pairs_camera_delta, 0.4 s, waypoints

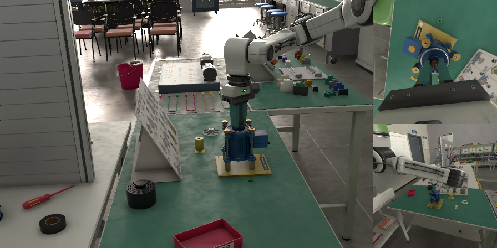R 163 -7 1326, 4 93 36, -81 24 -53, 20. Base. Camera 1369, -5 -93 -36

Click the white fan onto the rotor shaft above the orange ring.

position x=-1 y=-9 z=-3 rotation rx=-0.1 ry=+0.1 rz=+0.0 grip=+9 | base forward=+0 left=+0 turn_left=+0.0
